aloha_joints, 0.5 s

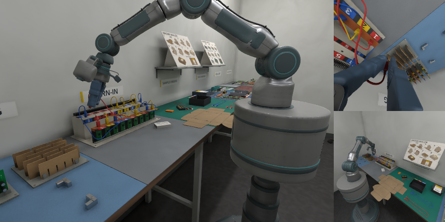R joints -32 51 69 15 44 -9, 650 439 1005, 14 31 -94, -53 83 19, 9. Torso joints 244. Base. Camera -16 880 1177, 53 -80 -27, -83 -55 0
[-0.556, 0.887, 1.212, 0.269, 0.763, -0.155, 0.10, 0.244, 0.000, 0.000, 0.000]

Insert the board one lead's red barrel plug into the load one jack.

[-0.440, 0.887, 1.222, 0.134, 0.593, -0.253, 0.00, 0.244, 0.000, 0.000, 0.000]
